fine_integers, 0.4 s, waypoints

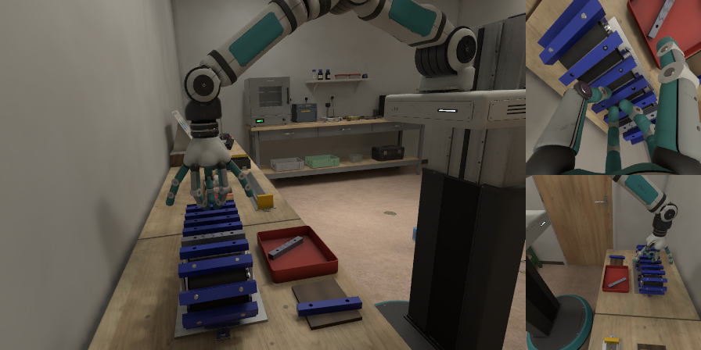R 735 75 184, 0 0 -100, 4 100 0, 21, tips 0 -19 145, 93 -31 143, 10 15 146, -10 15 146, -93 -30 144. Base. Camera 763 703 407, -23 -94 -26, -97 25 -4
73463,7460,18404,628,31368,-47,2053,0,-1864,14545,9273,-3062,14346,1034,1482,14564,-1035,1483,14555,-9265,-3049,14363,0,0,0

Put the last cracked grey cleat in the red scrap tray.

73942,16605,17933,625,31396,-64,2396,0,-2008,14681,11167,-3613,13017,1130,1588,14626,-1153,1587,14621,-11160,-3622,13039,7,3,-3
